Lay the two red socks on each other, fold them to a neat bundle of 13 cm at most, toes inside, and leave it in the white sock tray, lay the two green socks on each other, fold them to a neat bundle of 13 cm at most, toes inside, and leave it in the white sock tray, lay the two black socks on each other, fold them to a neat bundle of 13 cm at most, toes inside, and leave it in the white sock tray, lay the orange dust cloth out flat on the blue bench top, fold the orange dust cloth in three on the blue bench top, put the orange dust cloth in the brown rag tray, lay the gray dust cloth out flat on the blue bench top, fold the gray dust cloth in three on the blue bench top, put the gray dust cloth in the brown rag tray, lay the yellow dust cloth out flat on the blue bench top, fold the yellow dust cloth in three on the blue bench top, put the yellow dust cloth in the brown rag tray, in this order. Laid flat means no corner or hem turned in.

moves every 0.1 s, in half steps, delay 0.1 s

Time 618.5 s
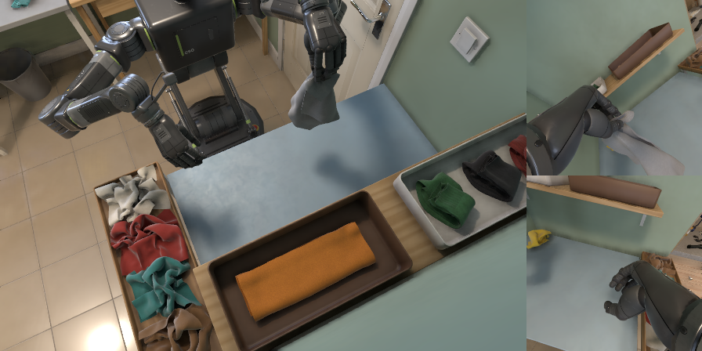C567 R451694355545588513535496406028t515525624i521568625m504568625r488569621l473571609e352692383 L528652381509594467473534590002t516464625i520446627m503449626r487453622l472451609e542677459

hold
hold
hold
hold
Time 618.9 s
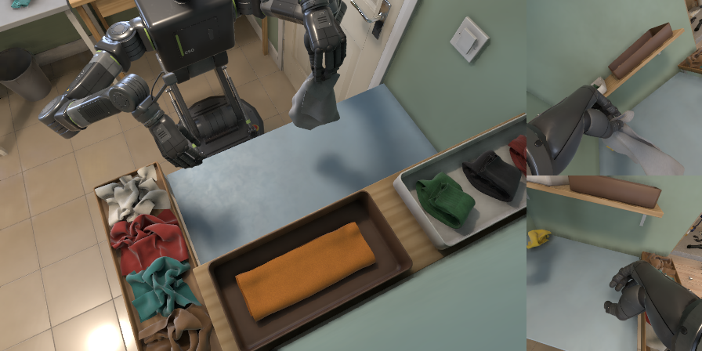C567 R451694355545588513535496406028t515525624i521568625m504568625r488569621l473571609e352692383 L528652381509594467473534590002t516464625i520446627m503449626r487453622l472451609e542677459

hold
hold
hold
hold
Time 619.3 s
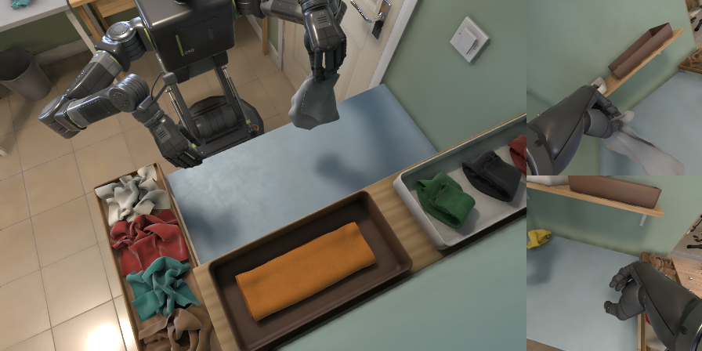C567 R451694355545588513535496406028t515525624i521568625m504568625r488569621l473571609e352692383 L528652381509594467473534590002t516464625i520446627m503449626r487453622l472451609e542677459

hold
hold
hold
hold
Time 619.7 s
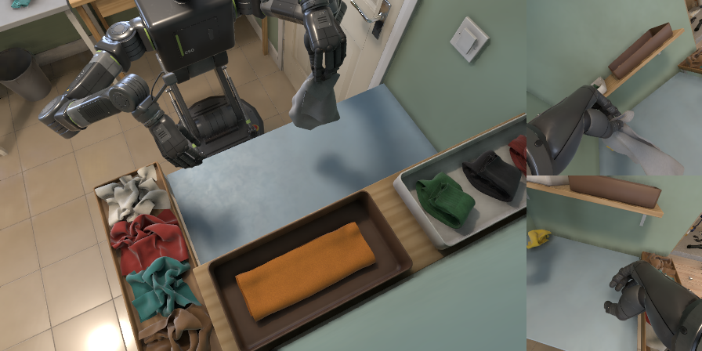C567 R451694355545588513535496406028t515525624i521568625m504568625r488569621l473571609e352692383 L528652381509594467473534590002t516464625i520446627m503449626r487453622l472451609e542677459

hold
R513494511503502494500t500501500i500501500r500499500l500499500
R526490521505504488500t501505499i500498500m500499500
R543484531508508485500t500501500i500499500
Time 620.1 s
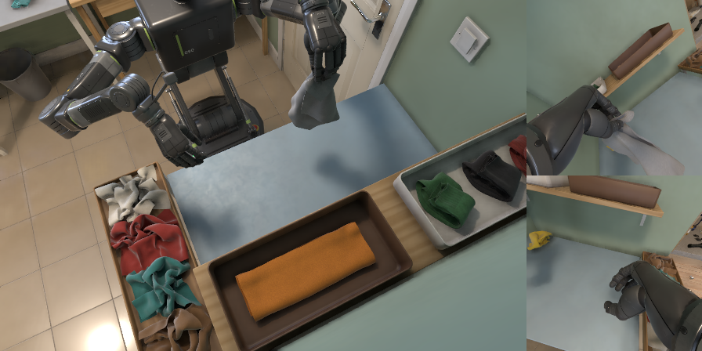C567 R453693357548587514534496406027t515526624i521568625m504568625r488568621l472570609e353692383 L528652381509594467473534590002t516464625i520446627m503449626r487453622l472451609e542677459

R552478536508510481500t500504499
R558478536508512479500t500499500
R558480536508512479500
R556482536508510481500
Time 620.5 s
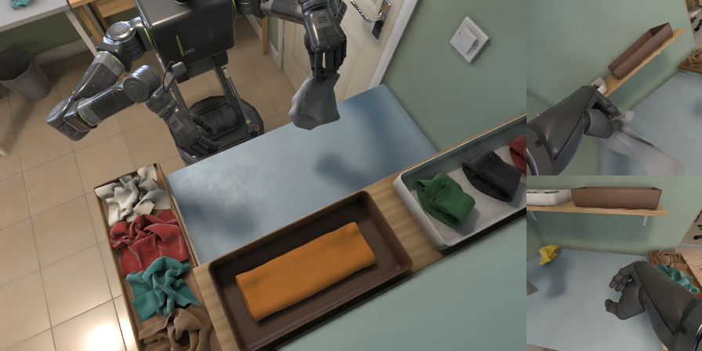C567 R463690363559580514527497404024t515528624i521567625m504568625r488568621l472570609e358692381 L528652381509594467473534590002t516464625i520446627m503449626r487453622l472451609e542677459

R553484534506510483500
R551486532506510485500
R549488529504510484500
R549490529504510484500
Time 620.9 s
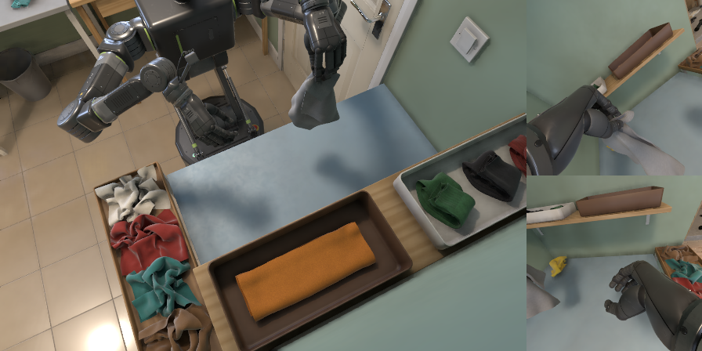C567 R474687369569571513520499402025t515527624i521567625m504568625r488568621l472570609e366691379 L528652381509594467473534590002t516464625i520446627m503449626r487453622l472451609e542677459

R549490527503510486500
R547492527503510488500
R546492525501508488500
R544492523501508488500
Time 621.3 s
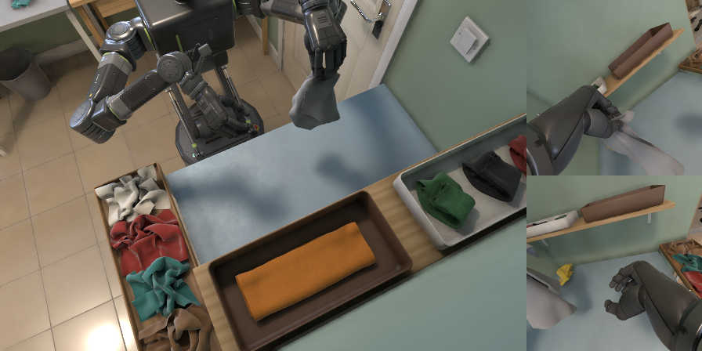C567 R485685374576564509513500401025t515527624i521567625m504568625r488568621l472570609e377691378 L528652381509594467473534590002t516464625i520446627m503449626r487453622l472451609e542677459

R544492521501508490500
R540494518501508492500 L500498502
R535496516501508492500
R525498513
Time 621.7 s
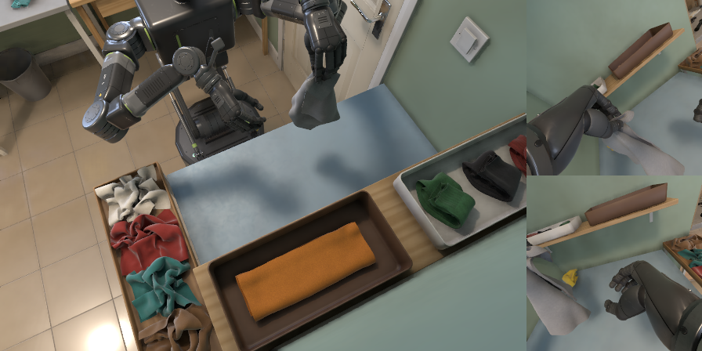C567 R493684377580559506508500400025t515527624i521567625m504568625r488568621l472570609e384691378 L528652381509594467473534590002t516464625i520446627m503449626r487453622l472451609e542677459

R517498510500504496500
R508498505
hold
hold
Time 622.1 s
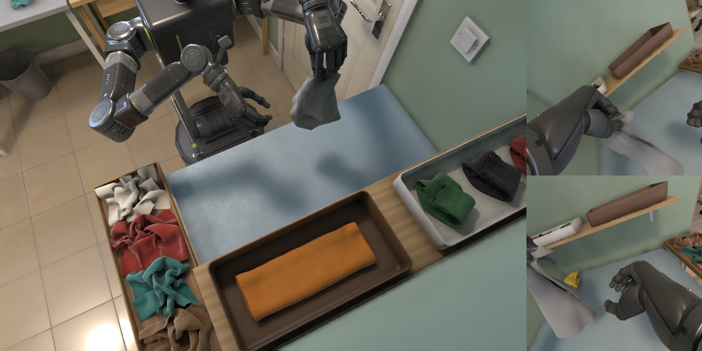C567 R496684378582558504505500400025t515527624i521567625m504568625r488568621l472570609e389690378 L528652381509594467473534590002t516464625i520446627m503449626r487453622l472451609e542677459

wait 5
R496498502
hold
hold
hold
